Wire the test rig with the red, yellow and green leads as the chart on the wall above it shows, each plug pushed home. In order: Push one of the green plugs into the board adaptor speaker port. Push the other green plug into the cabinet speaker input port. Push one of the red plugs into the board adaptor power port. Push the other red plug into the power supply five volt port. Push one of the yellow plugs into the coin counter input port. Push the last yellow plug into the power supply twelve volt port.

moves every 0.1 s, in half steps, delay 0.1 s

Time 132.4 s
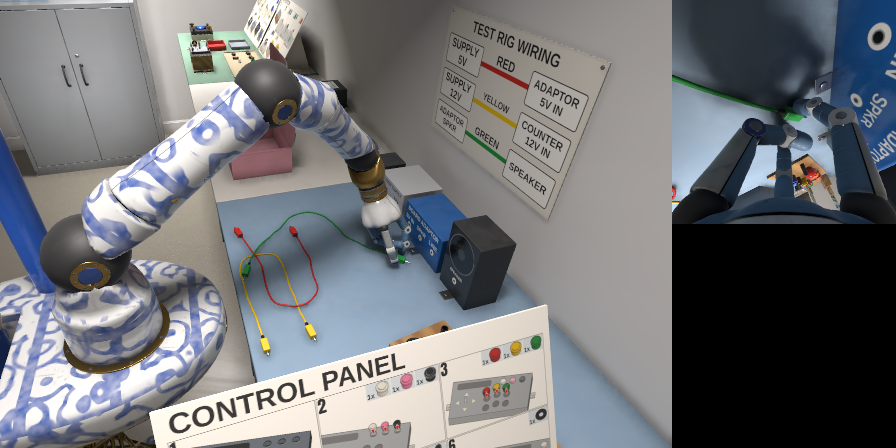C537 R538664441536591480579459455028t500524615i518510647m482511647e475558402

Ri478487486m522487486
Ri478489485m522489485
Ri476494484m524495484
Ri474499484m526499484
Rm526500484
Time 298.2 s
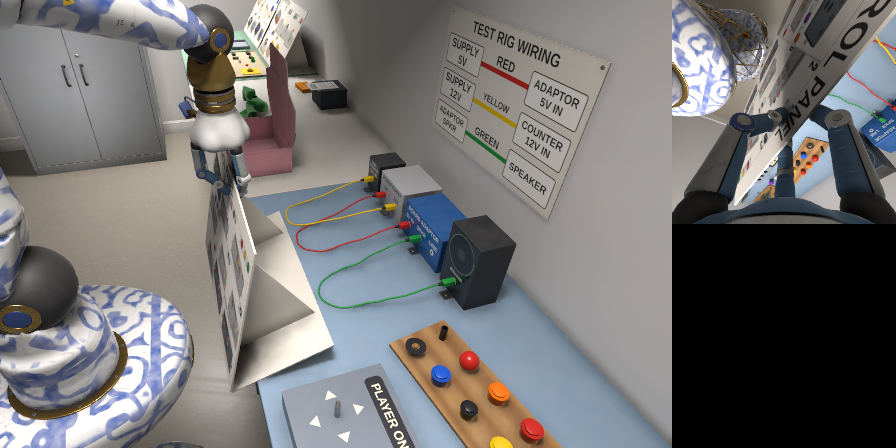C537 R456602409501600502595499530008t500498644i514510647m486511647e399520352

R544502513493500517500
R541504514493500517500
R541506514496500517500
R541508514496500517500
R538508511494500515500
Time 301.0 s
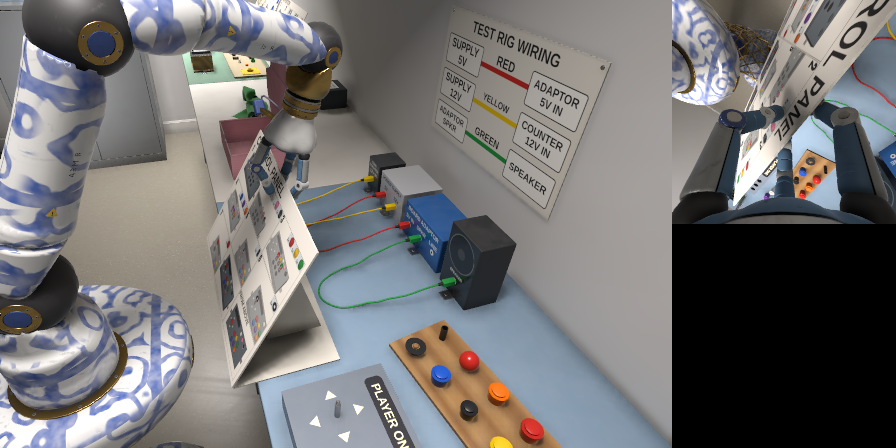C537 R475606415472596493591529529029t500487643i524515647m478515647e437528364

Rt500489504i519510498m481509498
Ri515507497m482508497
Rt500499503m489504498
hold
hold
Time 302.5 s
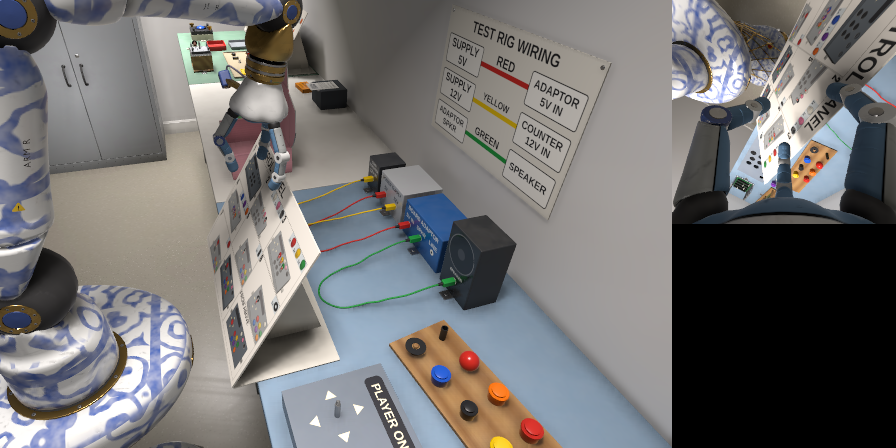C537 R464594411481598494593520530081t500474647i552530647m448530647e419522358

R468588486502500494500
R468590486502500494500
R467592488
R466590489
R466588489
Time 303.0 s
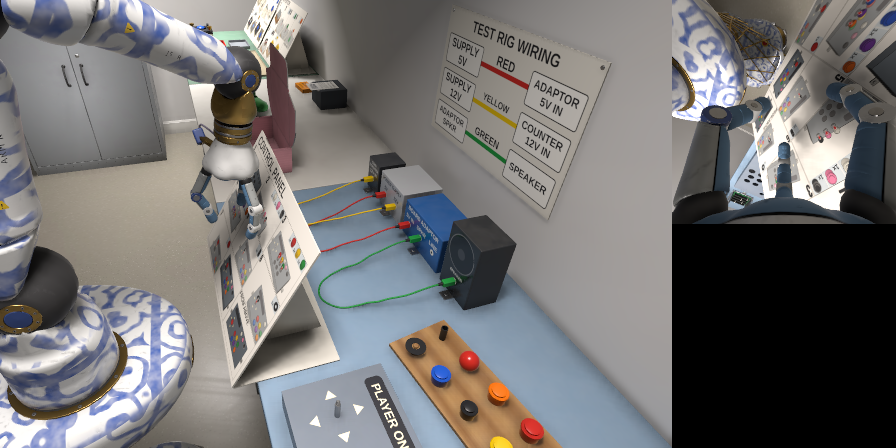C537 R454618407487599495594514531081t500474647i552530647m448530647e413521357

R469584489
R473570489
R483552493
R508526503501498498500
R530508513501496498500
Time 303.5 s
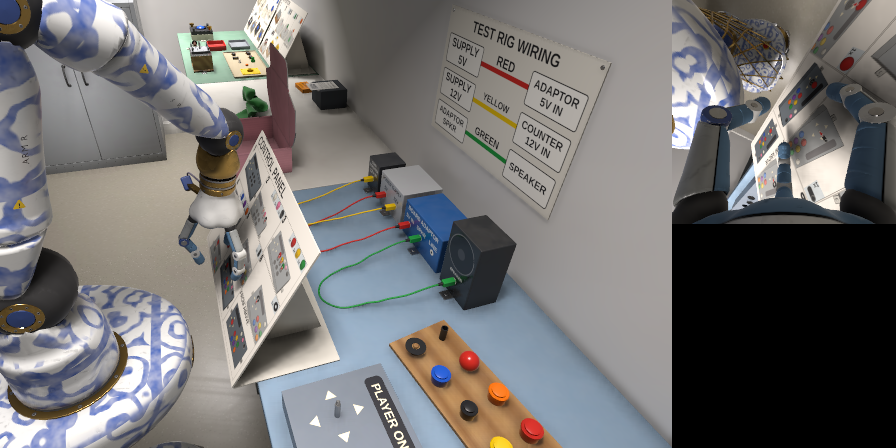C537 R446639405487599495594514531081t500474647i552530647m448530647e419522360

R541500521500496500500
R544500525500496500500
R543500526m500501499
R543500526501496498500i501501499
R543500526500496500500i501502499m500502499
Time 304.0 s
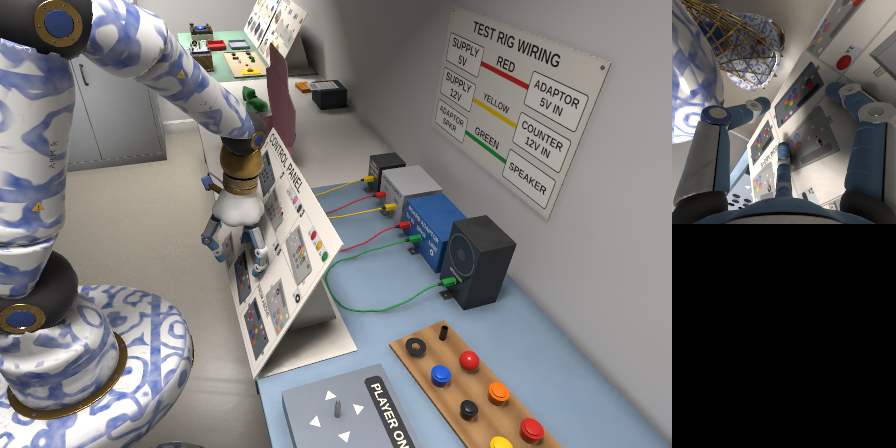C537 R456640410487599495593514534081t500474647i551529647m448529647e429525364

R541500528500496500500i501503499
R541500528501496498500i502503500m500503501e538518511
R540500527501496498500i502504500
R539502524m500502502
R535502524500498500500i501504501m500500501
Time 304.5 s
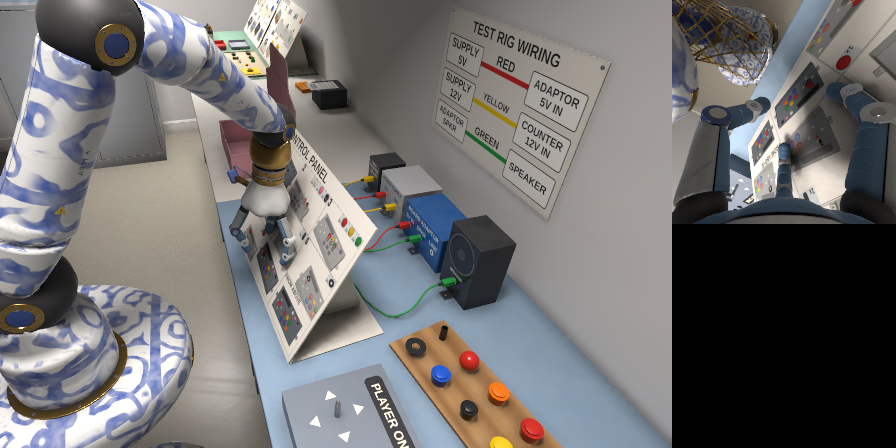C537 R468640417487599494592514538082t500474647i552530646m448531647e439530367

R520500513500498500500m500499501
hold
Ri498499499m500499499
R500502500i497498499
Ri497497498
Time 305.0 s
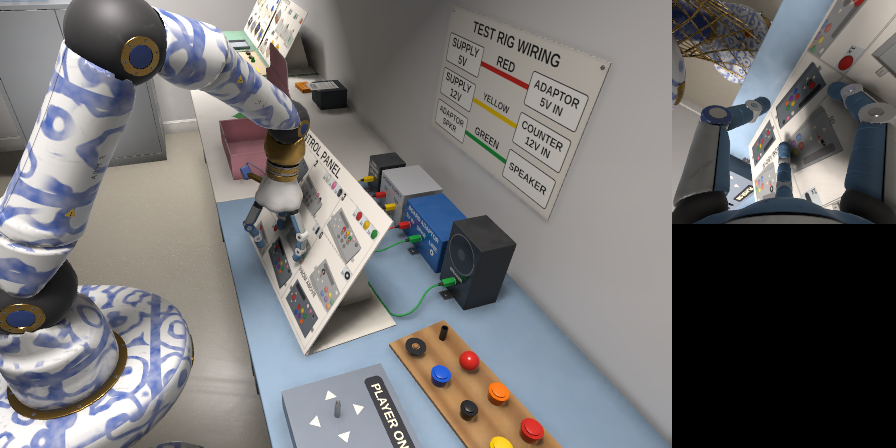C537 R472640421487599494591514539082t500474647i553531647m448530648e442532369

Ri500499500
R502498501i502501501
R514500507i502501501
R528500516
R536500522500502500500i501503500
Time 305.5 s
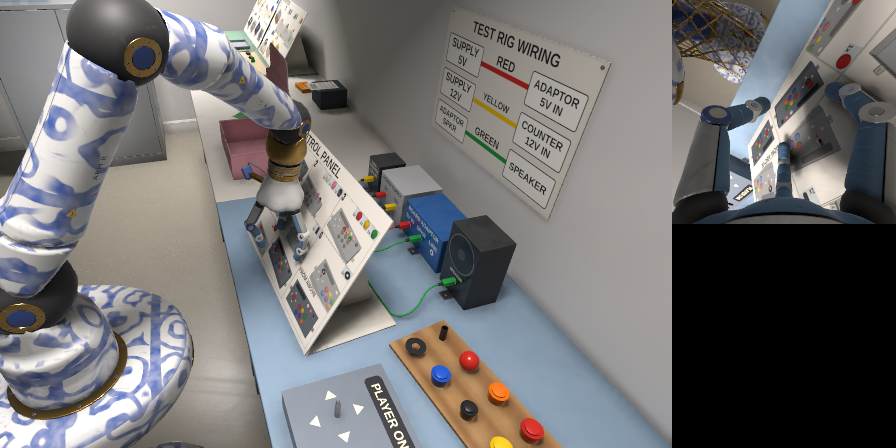C537 R474640421487599494591514539080t500474647i551528647m448529647e443533370

R536502525i502505500
R536502522501502498500i502508499m499502499
R538502523501504498500i502509499
R538500523i501509499m499501500
R538500523i499506499
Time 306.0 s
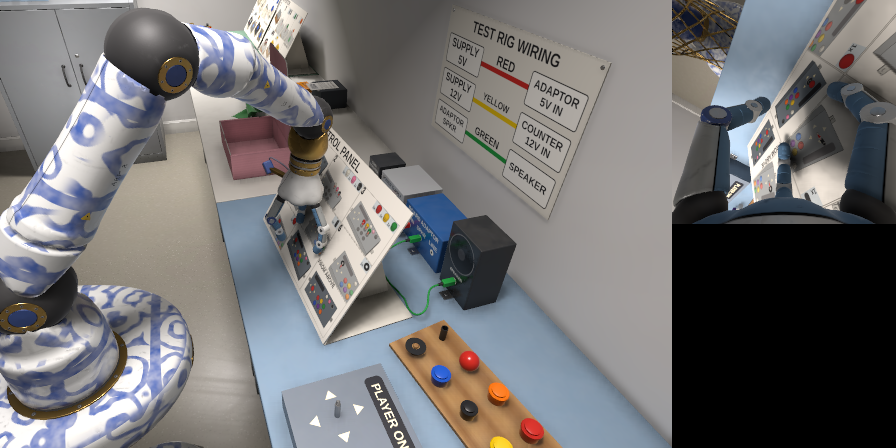C537 R483640428487599495592514537083t500474647i553531646m448531646e450539374

R538500523500502500500i498502500m500499500
R538502523500504500500i497497501m501499500
R534502521i497494502m502500501
R526502518i497492502m502501501
R515500513i498493501m503502501
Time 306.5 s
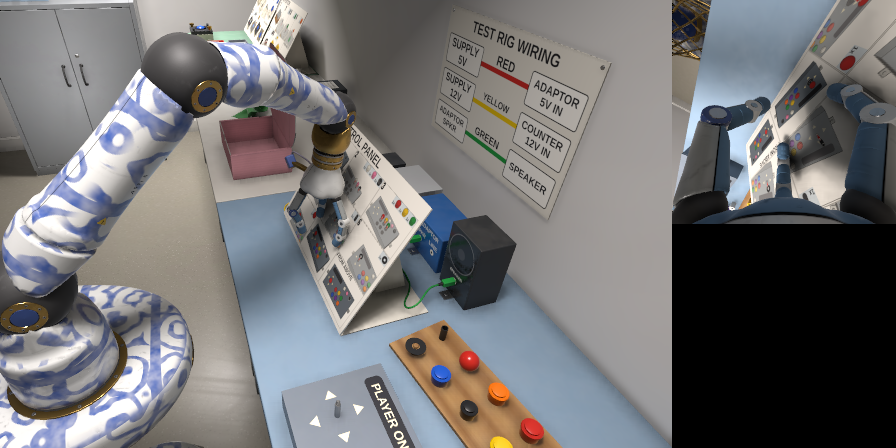C537 R493640434487599495592514535080t500474647i551530647m448529646e456546379

Ri500497500m502504500
R500500500i502503499m502506500
Ri502505499m501507499
Rm499506498
R500500500500500500500m498505498
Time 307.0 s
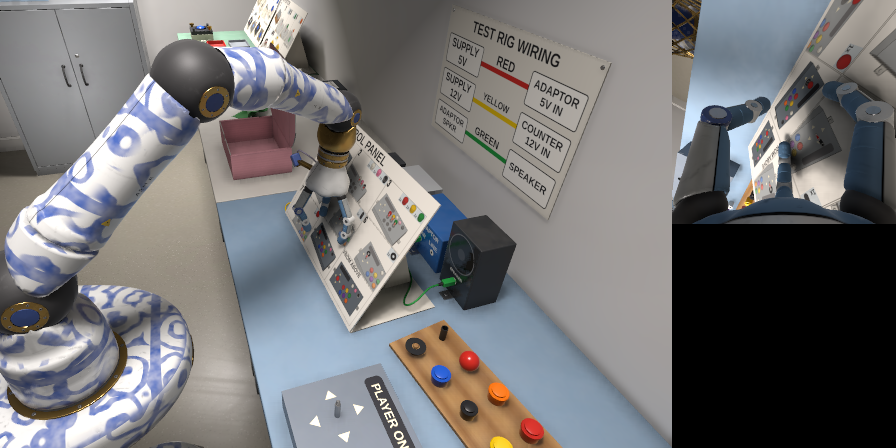C537 R495640435487599495593514535079t500474647i551527647m450531647e457547380

Ri501501500m496502499
R498498499t500484500i488494500m512489501
R481494492t500475500i493497500m510489501
R460484487t500474500i500500499m502496501
R446464483501500496500t500478500i510506500m490505500
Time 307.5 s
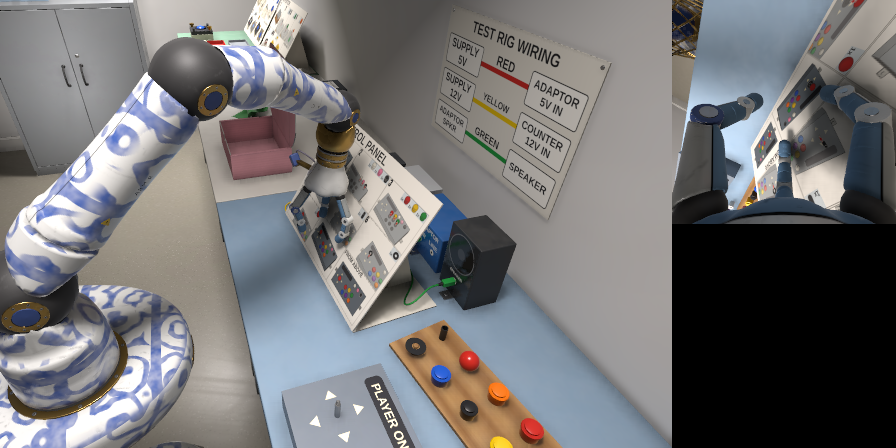C537 R493640435487599495593514535079t500459647i544526647m456526647e456546379

R440446481502502494500t500481500i514508500m485509500
R443426481504502491500t500482500i515509500m484510500
R449414482505502489500t500482499i515509499m484510499
R452410485503502488500t500487499i513507499m487508499
R454410486503504488500t500492499
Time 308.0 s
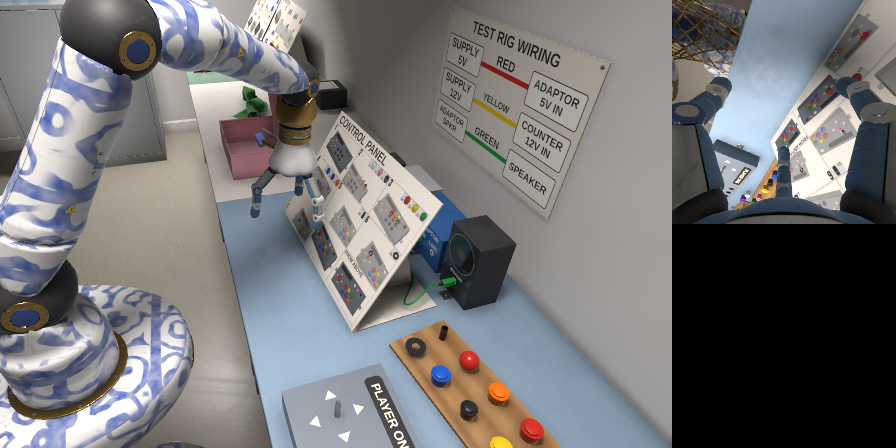C537 R479624430495600498594505534131t500426647i563537647m437536647e438531370

R454412486503504488500t500497500i503502500
R456416487503502488500
R463432490502502489500
R474450492502502494500
R486474495
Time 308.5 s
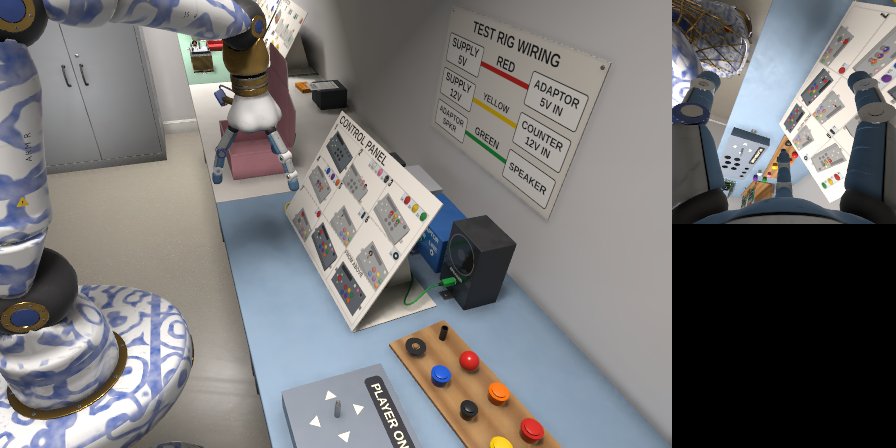C537 R467601426508600502595492531142t500418646i571541646m429541646e417522360

R498492499500500500500
hold
hold
hold
hold
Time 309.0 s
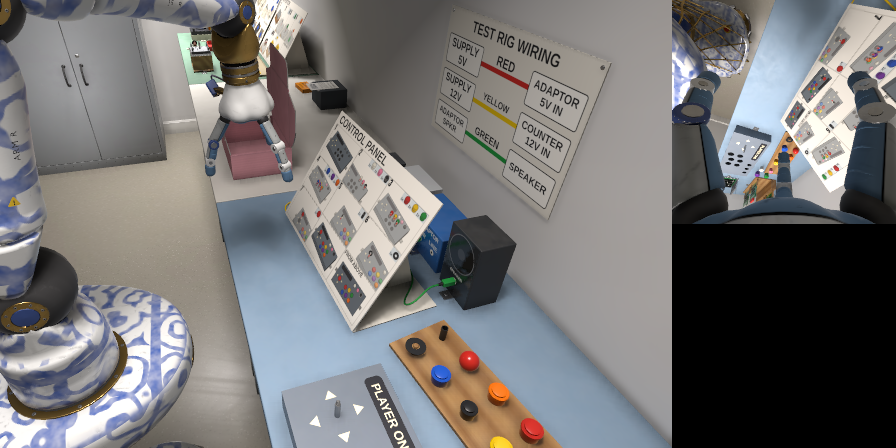C537 R466598426509600503595491531142t500418646i571541646m429541646e414521359

hold
hold
hold
hold
hold
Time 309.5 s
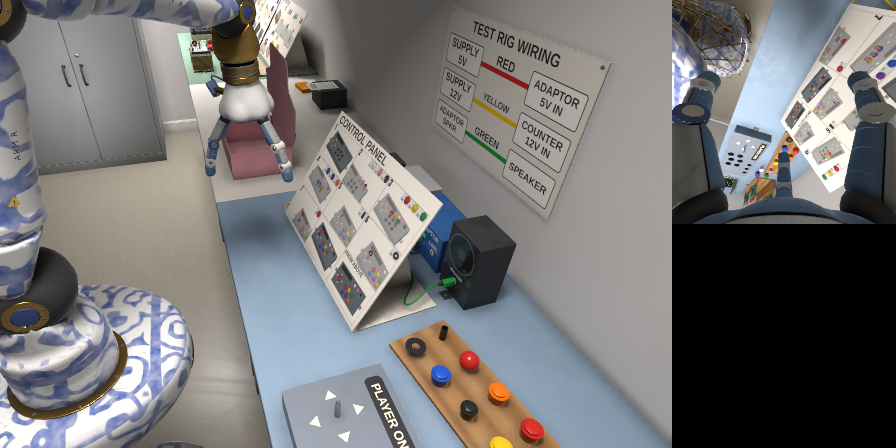C537 R466598426509600502595491531142t500418646i571541646m429541646e414521359

done
